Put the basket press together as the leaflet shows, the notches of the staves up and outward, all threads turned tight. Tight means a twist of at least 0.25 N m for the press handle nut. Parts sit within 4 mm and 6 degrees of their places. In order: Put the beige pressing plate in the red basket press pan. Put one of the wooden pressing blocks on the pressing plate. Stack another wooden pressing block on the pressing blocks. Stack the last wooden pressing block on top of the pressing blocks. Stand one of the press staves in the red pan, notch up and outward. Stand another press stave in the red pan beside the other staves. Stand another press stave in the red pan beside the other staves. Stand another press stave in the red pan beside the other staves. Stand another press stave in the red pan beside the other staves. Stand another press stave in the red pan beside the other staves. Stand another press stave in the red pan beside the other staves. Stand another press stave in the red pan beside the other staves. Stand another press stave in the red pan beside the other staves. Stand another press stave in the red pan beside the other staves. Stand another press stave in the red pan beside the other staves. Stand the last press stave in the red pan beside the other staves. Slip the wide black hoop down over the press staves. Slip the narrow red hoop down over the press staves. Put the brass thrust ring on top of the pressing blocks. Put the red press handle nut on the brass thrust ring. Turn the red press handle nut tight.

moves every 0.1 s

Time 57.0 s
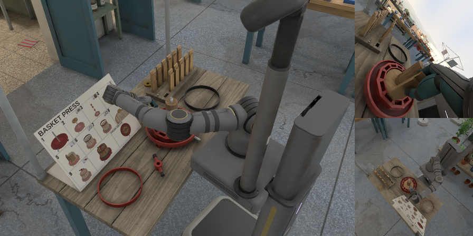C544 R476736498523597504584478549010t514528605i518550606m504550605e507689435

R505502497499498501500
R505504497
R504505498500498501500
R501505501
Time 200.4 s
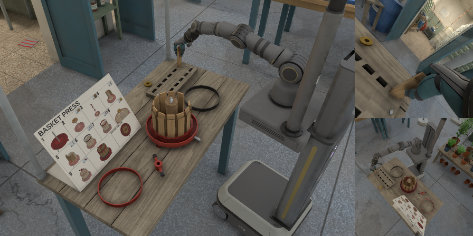C544 R507750632500600500414500551010t513527605i518549606m503550606e576680561

R500498500t500507498i499496498
R500487501
R501472500t501506498m501499499
R502454497500499500500e500476490
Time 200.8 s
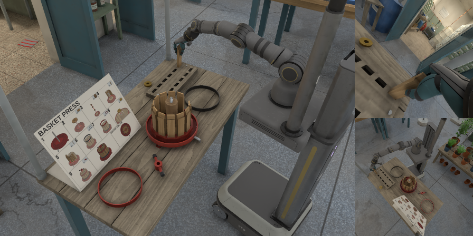C544 R507747633500600500414500551010t512528605i517549606m503551606e576679561

R504446490500497500500
R508453474501493501500
R513468457502488502500
R518484442502484503500
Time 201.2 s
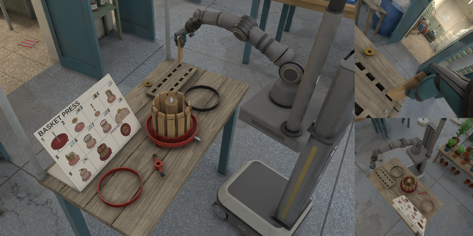C544 R509732627499600501411498546010t513528605i517549606m504550605e577665555

R520494433502481503500
R521499431502481503500
R520500431502481502500e530457477
R520500431502481503500e530464479
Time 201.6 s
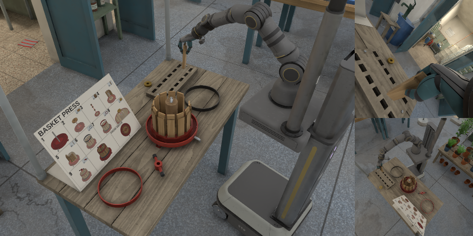C544 R515731606495600504404494527010t513528605i517549606m504550605e586648546

R520500431502480503500
R520501432502480503500
R520500432502481503500
R518500432501481503500
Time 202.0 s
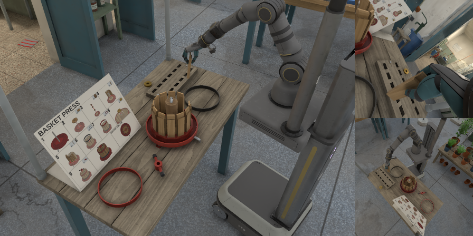C544 R521731584490599505401490506010t513528605i517549606m504550605e596638540

R516500432501481504500
R513500432500481504500
R511500431500481504500
R507500431500481504500
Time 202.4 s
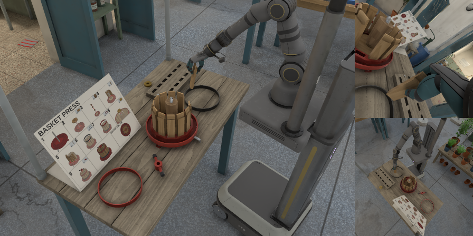C544 R525731565486599504402486488010t513528605i517549606m504550605e603633535

R504500431500481504500
R498500431500481504500
R493500432500481504500
R488500433500482504500
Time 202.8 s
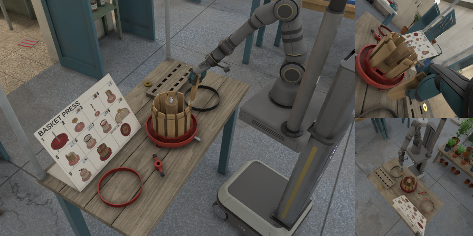C544 R526731540480598501408481465010t513528605i517549606m504550605e606632530

R487502436499483503500
R489510450499487503500
R493517468499491502500
R497517485
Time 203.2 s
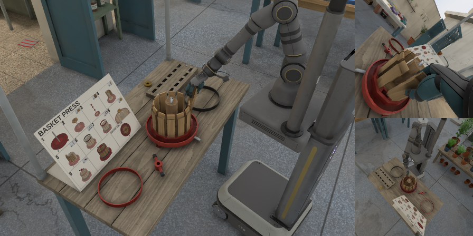C544 R522733522477597497415479451010t513528605i517549606m504550605e602633529

hold
hold
hold
hold
R498501501500501500500
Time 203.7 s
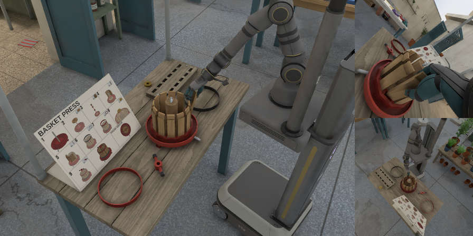C544 R522736521477597496416478450010t513528605i517549606m504550605e600634529

R495502501500502500500
R495504501
R497505501
R500504500
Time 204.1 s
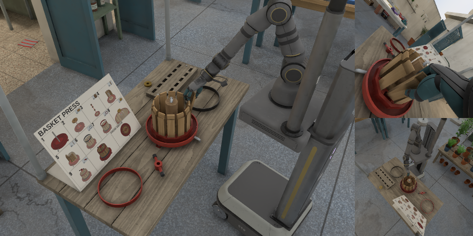C544 R520737521477597497415478452010t513528605i517549606m504550605e598635529

R502504500
R504503500
R505503500
R505502500
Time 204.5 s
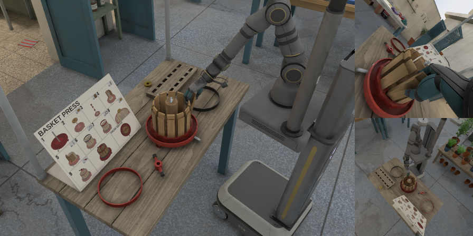C544 R521738520477597497415478451010t513528605i517549606m504550605e598635529

R504503499500500499500
R497503499500500494500
R490505498501500489500
R483506499501501485500
